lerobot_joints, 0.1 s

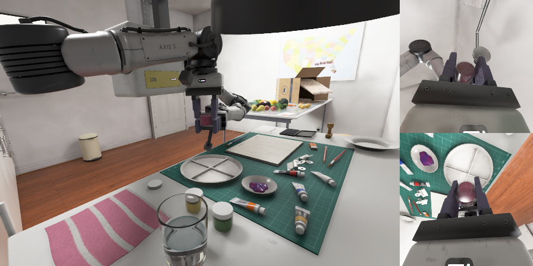R joints 76 46 -76 123 83 -98 -37, 429 -179 959, 0 0 -100, -93 -37 0, 36. L joints 46 15 -80 106 -17 -18 64, 429 -179 922, 37 -93 -1, 93 37 0, 39. Torso joints 374. Base. Camera 712 -590 1042, -58 77 -27, 81 59 -5
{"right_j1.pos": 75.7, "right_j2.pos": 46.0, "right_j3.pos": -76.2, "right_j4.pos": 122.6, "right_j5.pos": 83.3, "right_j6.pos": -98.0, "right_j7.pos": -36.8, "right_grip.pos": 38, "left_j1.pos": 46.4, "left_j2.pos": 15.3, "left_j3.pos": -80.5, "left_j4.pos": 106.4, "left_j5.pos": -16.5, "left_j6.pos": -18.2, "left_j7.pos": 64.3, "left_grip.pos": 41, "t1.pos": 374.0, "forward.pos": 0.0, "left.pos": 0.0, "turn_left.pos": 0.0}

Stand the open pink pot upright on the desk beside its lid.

{"right_j1.pos": 75.8, "right_j2.pos": 46.0, "right_j3.pos": -76.2, "right_j4.pos": 122.6, "right_j5.pos": 83.3, "right_j6.pos": -98.0, "right_j7.pos": -36.8, "right_grip.pos": 1, "left_j1.pos": 46.5, "left_j2.pos": 15.3, "left_j3.pos": -80.5, "left_j4.pos": 106.4, "left_j5.pos": -16.5, "left_j6.pos": -18.1, "left_j7.pos": 64.2, "left_grip.pos": 69, "t1.pos": 374.0, "forward.pos": -0.2, "left.pos": 0.0, "turn_left.pos": 0.0}
